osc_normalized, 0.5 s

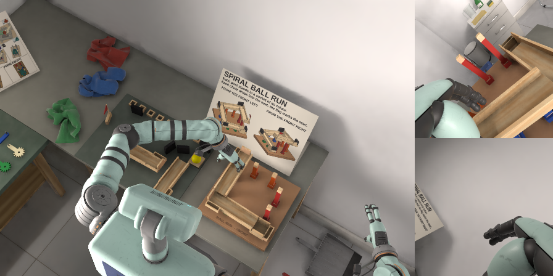R 457 -463 1133, 50 29 -82, 71 41 58, 81, tips 13 -10 103, 18 89 104, 3 90 105. L 520 40 881, 2 3 -100, -8 100 3, 70, tips 13 2 105, 17 -80 106, 3 -80 105. Base. Camera -203 -299 2501, 42 25 -87, 53 -85 1

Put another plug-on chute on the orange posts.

[-0.001, 0.003, 0.002, 0.000, 0.000, 0.000, -1.00, 0.000, 0.000, 0.000, 0.000, 0.000, 0.000, 0.000, 0.000, 0.000, -0.149, 0.530, -0.027, -0.010, -0.004, 0.577, -0.79, 0.000, 0.000, 0.000, 0.000, 0.000, 0.000, 0.000, 0.000, 0.000, 0.000, 0.000, 0.000]
